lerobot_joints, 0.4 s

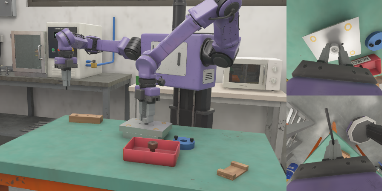R joints 133 87 54 119 -46 -116 -7, 410 -381 152, 0 0 -100, -98 21 0, 5. L joints 134 20 39 120 -46 -54 72, 399 97 70, 0 0 -100, 21 98 0, 31. Torso joints 721. Base. Camera 1257 769 360, -77 -62 -18, -63 78 2
{"right_j1.pos": 132.6, "right_j2.pos": 86.6, "right_j3.pos": 53.8, "right_j4.pos": 119.4, "right_j5.pos": -46.3, "right_j6.pos": -115.6, "right_j7.pos": -7.4, "right_grip.pos": 5, "left_j1.pos": 134.4, "left_j2.pos": 19.8, "left_j3.pos": 39.1, "left_j4.pos": 120.5, "left_j5.pos": -45.8, "left_j6.pos": -54.5, "left_j7.pos": 71.7, "left_grip.pos": 33, "t1.pos": 721.5, "forward.pos": 0.0, "left.pos": 0.0, "turn_left.pos": 0.0}

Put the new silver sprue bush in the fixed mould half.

{"right_j1.pos": 132.6, "right_j2.pos": 86.3, "right_j3.pos": 53.8, "right_j4.pos": 119.2, "right_j5.pos": -46.3, "right_j6.pos": -115.5, "right_j7.pos": -7.4, "right_grip.pos": 0, "left_j1.pos": 132.5, "left_j2.pos": 18.6, "left_j3.pos": 38.2, "left_j4.pos": 119.8, "left_j5.pos": -47.8, "left_j6.pos": -52.5, "left_j7.pos": 72.1, "left_grip.pos": 0, "t1.pos": 721.2, "forward.pos": 0.0, "left.pos": 0.0, "turn_left.pos": 0.0}
